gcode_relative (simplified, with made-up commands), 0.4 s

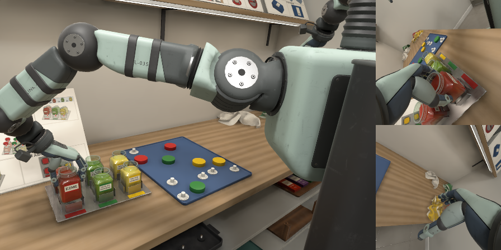R 462 -103 396, 0 0 -100, 100 0 0, 81, tips 13 -10 103, 18 89 104, 3 90 105, -11 90 102. L 203 599 89, 0 -1 -100, -52 85 -1, 48, tips 13 -10 104, 18 -70 105, 4 -70 106, -11 -70 102. Base. Camera -428 333 485, 94 -6 -33, -4 -100 7

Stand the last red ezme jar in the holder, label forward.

T2 G91 G1 X-0.1 Y-0.5 Z-21.3 A0.3 B-0.1 C0.0 S33.2
